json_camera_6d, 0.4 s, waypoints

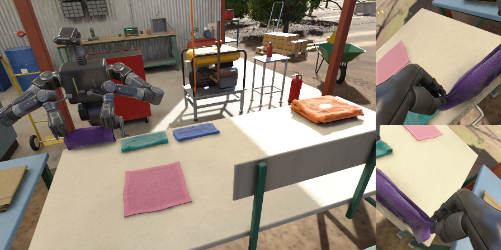R -673 48 1255, 9 80 59, 46 49 -74, 0, tips 15 34 124, 21 49 125, 4 49 126, -12 47 121, -28 87 110. L -463 9 1299, -3 82 56, -6 -57 82, 1, tips 14 -35 125, 22 -52 126, 4 -51 126, -12 -47 122, -28 -49 110. Base. Camera 1516, -6 -87 -48
{"right": {"position": [-0.673, 0.048, 1.255], "rotation": [0.884, -0.340, 0.320, 0.457, 0.492, -0.741], "gripper": 0.000, "thumb": [0.015, 0.034, 0.124], "index": [0.021, 0.049, 0.125], "middle": [0.004, 0.049, 0.126], "ring": [-0.012, 0.047, 0.121], "little": [-0.028, 0.087, 0.110]}, "left": {"position": [-0.463, 0.009, 1.299], "rotation": [-0.997, 0.009, -0.072, -0.065, -0.565, 0.822], "gripper": 0.001, "thumb": [0.014, -0.035, 0.125], "index": [0.022, -0.052, 0.126], "middle": [0.004, -0.051, 0.126], "ring": [-0.012, -0.047, 0.122], "little": [-0.028, -0.049, 0.110]}, "base": [0.000, 0.000, 0.000]}

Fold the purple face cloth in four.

{"right": {"position": [-0.661, 0.095, 1.234], "rotation": [0.886, -0.338, 0.316, 0.457, 0.533, -0.712], "gripper": 0.000, "thumb": [0.022, 0.076, 0.100], "index": [0.018, 0.023, 0.111], "middle": [0.005, 0.034, 0.118], "ring": [-0.012, 0.047, 0.121], "little": [-0.028, 0.088, 0.109]}, "left": {"position": [-0.449, 0.056, 1.278], "rotation": [-0.997, 0.014, -0.070, -0.064, -0.603, 0.795], "gripper": 0.000, "thumb": [0.022, -0.081, 0.099], "index": [0.018, -0.024, 0.112], "middle": [0.004, -0.039, 0.119], "ring": [-0.012, -0.047, 0.122], "little": [-0.028, -0.050, 0.110]}, "base": [0.000, 0.000, 0.000]}
